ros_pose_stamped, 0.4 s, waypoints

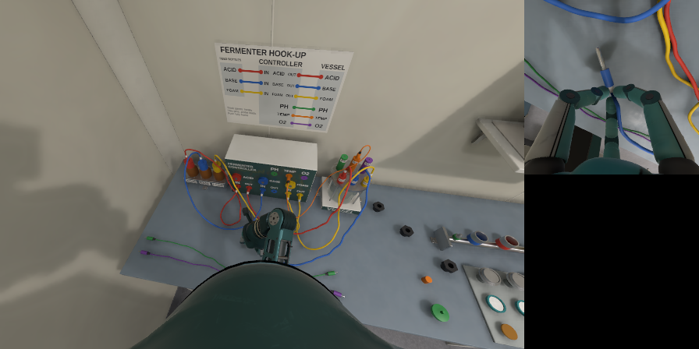R 357 21 53, 1 5 -100, -6 -100 -5, 7, tips 0 -13 151, 10 6 151, -10 6 150. Base. Camera 105 -1 815, 61 -1 -79, -1 -100 0
pose: {position: {x: 0.3568, y: 0.0213, z: 0.0529}, orientation: {x: -0.999, y: 0.030, z: -0.002, w: 0.026}}
gripper: {position: 0.0072}
thumb: {thumb_x: 0.0000, thumb_y: -0.0127, thumb_z: 0.1506}
index: {index_x: 0.0103, index_y: 0.0060, index_z: 0.1510}
middle: {middle_x: -0.0096, middle_y: 0.0055, middle_z: 0.1501}
base: {forward: 0.0000, left: 0.0000, turn_left: 0.000}

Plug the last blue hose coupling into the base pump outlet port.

pose: {position: {x: 0.3588, y: 0.0173, z: 0.0569}, orientation: {x: -0.998, y: 0.051, z: -0.018, w: 0.020}}
gripper: {position: 0.0000}
thumb: {thumb_x: 0.0000, thumb_y: -0.0105, thumb_z: 0.1495}
index: {index_x: 0.0061, index_y: 0.0038, index_z: 0.1489}
middle: {middle_x: -0.0073, middle_y: 0.0043, middle_z: 0.1489}
base: {forward: -0.0003, left: 0.0000, turn_left: 0.000}
